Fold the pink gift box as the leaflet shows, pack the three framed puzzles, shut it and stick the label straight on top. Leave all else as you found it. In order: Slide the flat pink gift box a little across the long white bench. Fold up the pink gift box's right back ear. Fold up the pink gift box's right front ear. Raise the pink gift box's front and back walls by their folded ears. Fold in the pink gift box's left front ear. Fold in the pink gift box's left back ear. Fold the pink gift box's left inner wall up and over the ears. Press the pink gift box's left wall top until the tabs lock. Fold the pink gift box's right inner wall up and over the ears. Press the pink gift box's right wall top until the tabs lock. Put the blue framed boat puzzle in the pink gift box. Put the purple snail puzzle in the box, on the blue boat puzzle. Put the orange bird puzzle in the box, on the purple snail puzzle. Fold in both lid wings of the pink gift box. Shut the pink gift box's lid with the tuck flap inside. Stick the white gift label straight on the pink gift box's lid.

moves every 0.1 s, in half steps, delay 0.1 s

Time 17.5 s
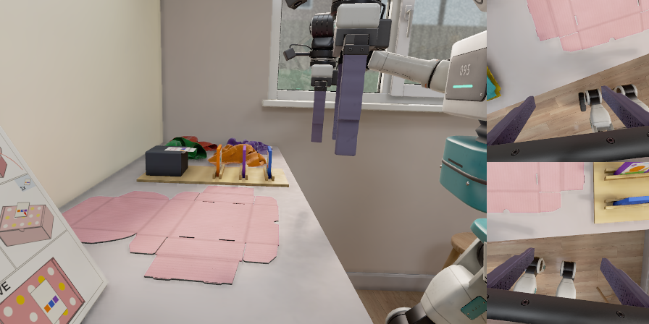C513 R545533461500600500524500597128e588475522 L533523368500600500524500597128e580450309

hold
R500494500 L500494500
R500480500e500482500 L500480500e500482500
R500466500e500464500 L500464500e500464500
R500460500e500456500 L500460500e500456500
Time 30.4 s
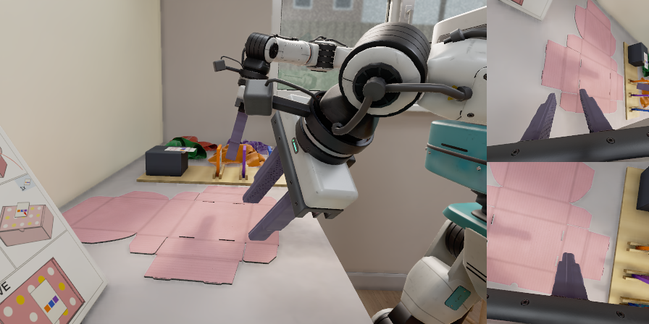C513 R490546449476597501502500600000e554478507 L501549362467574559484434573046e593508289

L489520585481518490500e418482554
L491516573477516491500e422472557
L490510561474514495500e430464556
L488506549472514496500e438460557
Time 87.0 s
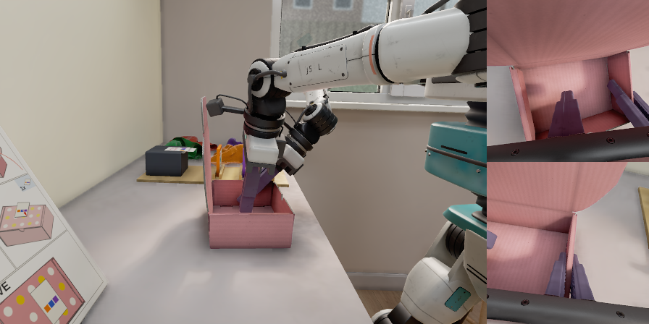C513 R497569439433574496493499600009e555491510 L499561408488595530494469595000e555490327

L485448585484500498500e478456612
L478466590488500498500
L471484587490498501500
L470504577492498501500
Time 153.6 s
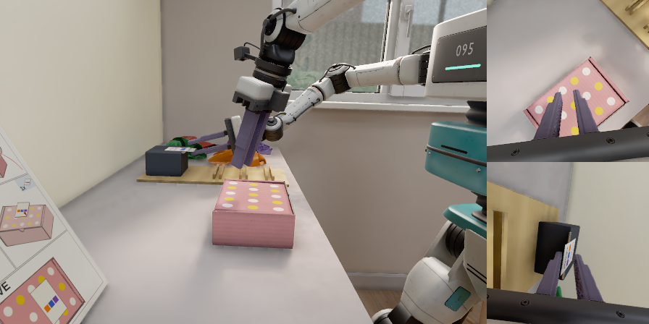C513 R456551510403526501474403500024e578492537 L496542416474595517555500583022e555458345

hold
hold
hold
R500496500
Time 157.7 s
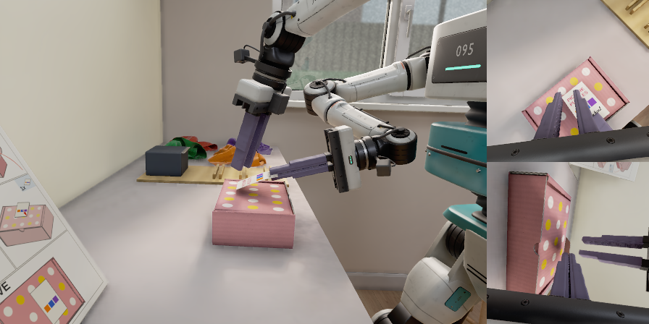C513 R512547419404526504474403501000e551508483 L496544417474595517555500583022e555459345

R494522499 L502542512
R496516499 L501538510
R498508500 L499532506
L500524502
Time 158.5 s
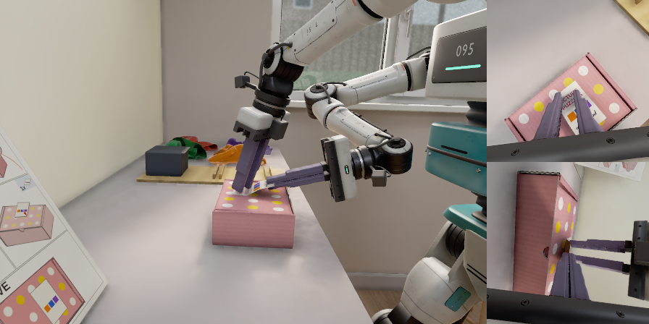C513 R511552419404526504474403501000e551510483 L497555420474595518555500583022e553465348

hold
hold
hold
hold
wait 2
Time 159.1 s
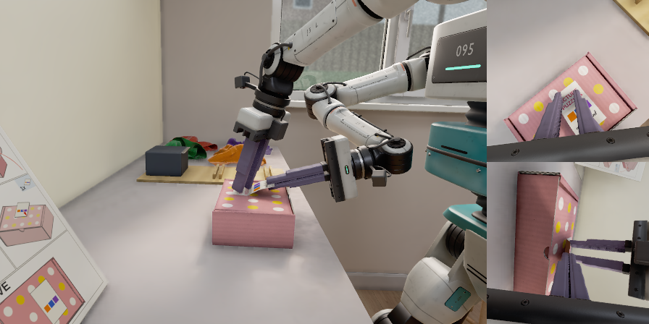C513 R511552419404526504474404501000e551510483 L497555420474595518555499583022e553465348

hold
L500506500
hold
R500500500
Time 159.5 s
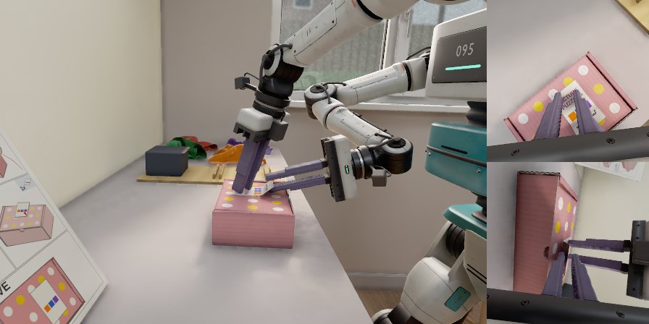C513 R511552419404526504474403501014e551510483 L497556419474595517555500583022e553466348

R506500501
R514498502
R523494509 L500502500
R531488522 L502498500
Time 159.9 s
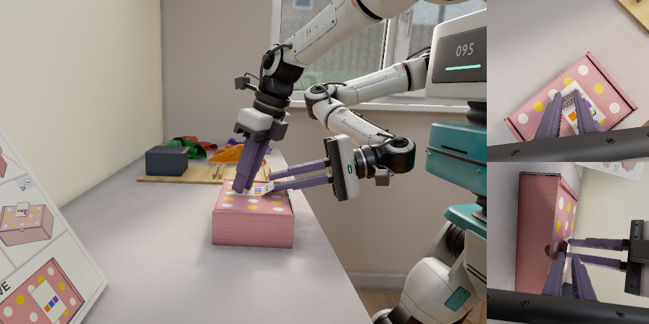C513 R513552420404526504474403501014e551511483 L497556419474595517555500583022e553465349

R531482544498500498500e500486532 L512494500
R524478562497502496500e505484557 L522490499
R510476578489506491500 L528494500
R497474590482508486525 L528504500
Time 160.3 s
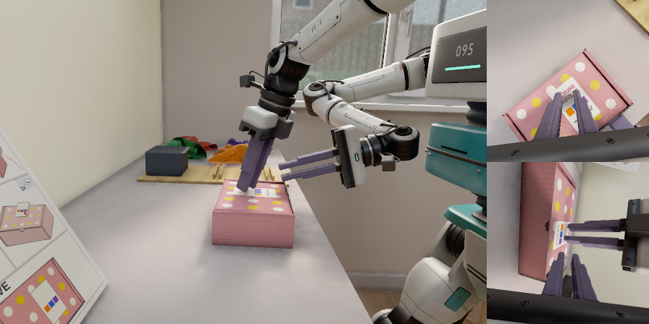C513 R519547430404529504471404504014e552508491 L500555419474595517555500583022e553464347

R488476597478510481500 L520508499
R486476595476510479540e554452628 L512502500
R488480579479510473540e557446608 L518494500e506484501
R491484557484508470535 L528490500
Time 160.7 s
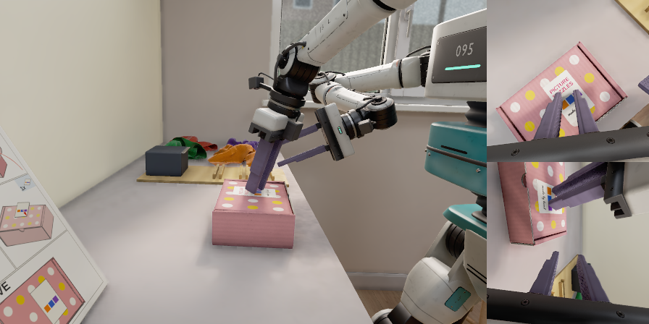C513 R517543448409541504460410519035e561501517 L504556419474595517555500583022e554462346

R494490531490504481500 L531500498
R498498512497502494500 L527510497
L516508498
L506496497
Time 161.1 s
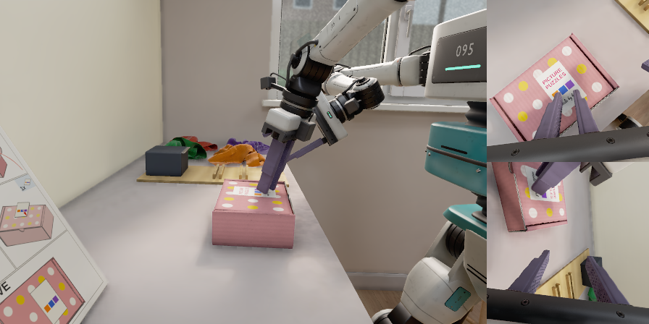C513 R516541456416554504449419528070e568494528 L511556419474595517555500583022e555459345

L499476490
L493456477500500500508
L487442456e519474458
L484434439500500500528e525472447
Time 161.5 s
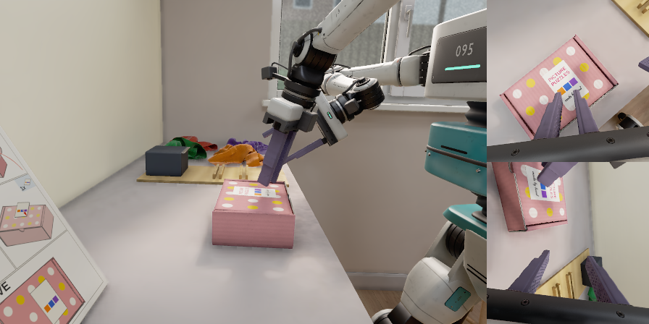C513 R516541456416554504449419528070e568494528 L510549415474595518555500583022e557457342

L482434433e527478443
L482440437500500500540e527484447
L487456456500500500529
L491474473
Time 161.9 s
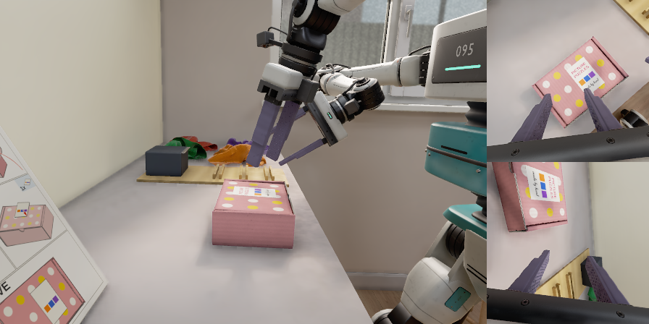C513 R516541456416554504449419528070e568494528 L506535402473595518555500584070e562451330

L496488487
hold
hold
hold
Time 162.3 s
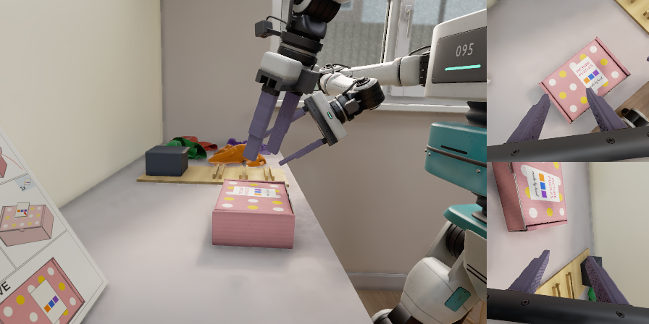C513 R516541456416554504449419528070e568494528 L505533399473595518555500583070e564451327

hold
hold
hold
hold
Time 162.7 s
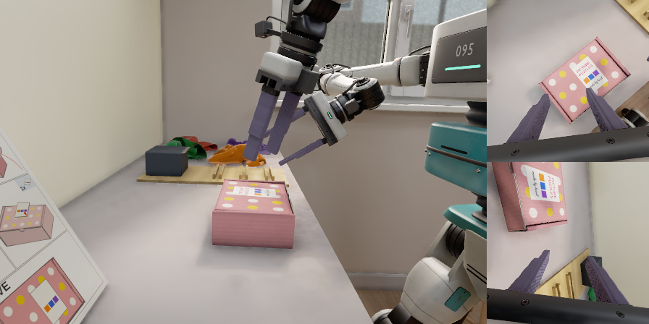C513 R516541456416554504449419528070e568494528 L505533399473595518555500584070e564451327

hold
hold
hold
hold
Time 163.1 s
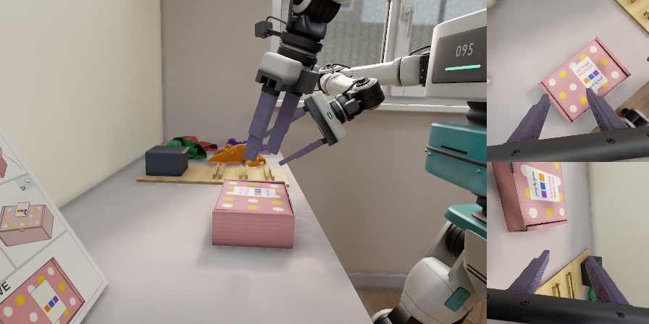C513 R516541456416554504449419528070e568494528 L505533399473595518555500584070e564451327

done
